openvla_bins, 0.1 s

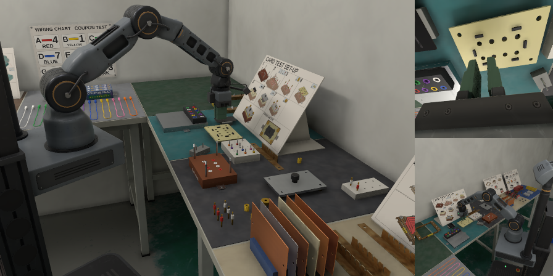R 50 -88 1390, 0 91 40, 30 38 -87, 14. Base. Camera 557, -1 -92 -40

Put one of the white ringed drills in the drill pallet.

138 134 114 128 128 128 37 128 128 128
